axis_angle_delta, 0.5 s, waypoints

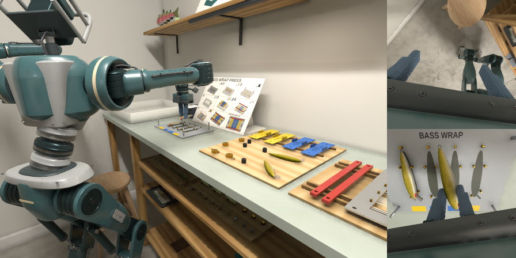R 485 -302 77, 0 0 -100, -41 -91 0, 21. L 365 370 235, 0 0 -100, 0 -100 0, 110. Base. Camera -576 -693 327, 92 29 -28, 29 -96 -3

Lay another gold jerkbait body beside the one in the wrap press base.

right position: 2.0 4.0 -3.8; rotation: -0.02 -0.02 -1.00 12.5; gripper: 1.6
left position: 0.0 0.0 0.0
base: 0.0 0.0 0.0
